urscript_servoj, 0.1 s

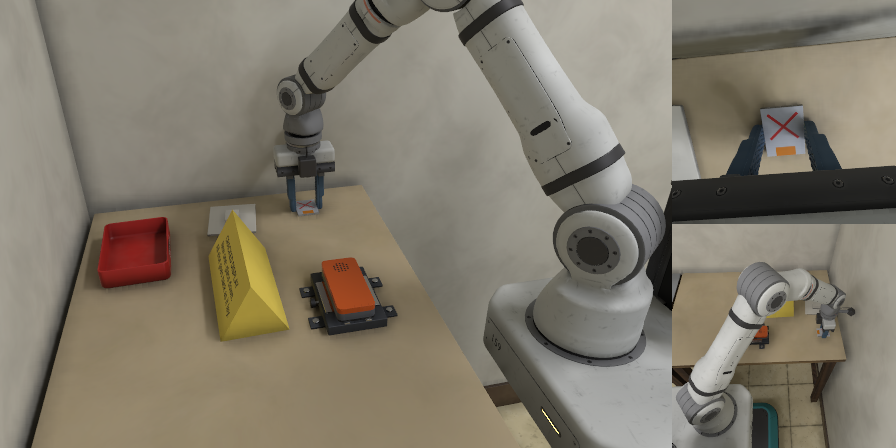R joints 53 35 98 0 47 37, 392 -446 14, 0 0 -100, -100 1 0, 41. Torso joints 388. Base. Camera 556 569 558, -19 -85 -50, -98 22 -1
servoj([0.9288, 0.6140, 1.7140, -0.0073, 0.8129, 0.6523])
rq_move(159)
set_torso([0.388])
set_base([0.000, 0.000, 0.0000])

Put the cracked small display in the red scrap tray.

servoj([0.9266, 0.5766, 1.6941, -0.0070, 0.8700, 0.6540])
rq_move(166)
set_base([0.000, 0.000, -0.0004])
